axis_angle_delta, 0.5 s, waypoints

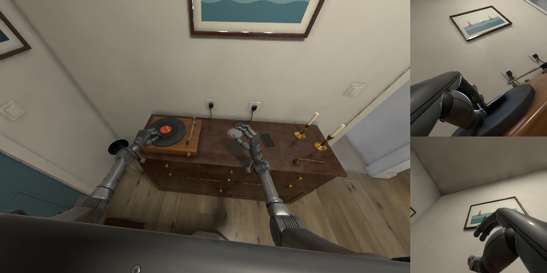R 674 -122 1037, 65 75 8, 9 -18 98, 42, tips 18 26 148, 28 86 149, 8 85 149, -12 48 78, -25 47 71. L 720 399 893, 74 -33 -58, -53 24 -81, 1, tips 18 -44 149, 28 -63 148, 8 -63 148, -12 -51 67, -26 -50 61. Camera 133 9 1611, 65 6 -76, 10 -100 0

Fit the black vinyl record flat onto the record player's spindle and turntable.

right position: 0.0 0.0 0.0; gripper: 4.1; thumb: 0.0 0.0 0.0; index: 0.0 0.0 0.0; middle: 0.0 0.0 0.0; ring: 0.0 0.0 0.0; little: 0.0 0.0 0.0
left position: 0.0 0.0 -0.1; rotation: 0.29 0.95 -0.07 0.6; gripper: 0.6; thumb: 0.0 0.1 0.0; index: -0.1 -0.6 0.0; middle: 0.2 -0.6 0.0; ring: 0.0 0.1 0.0; little: 0.1 0.0 0.0
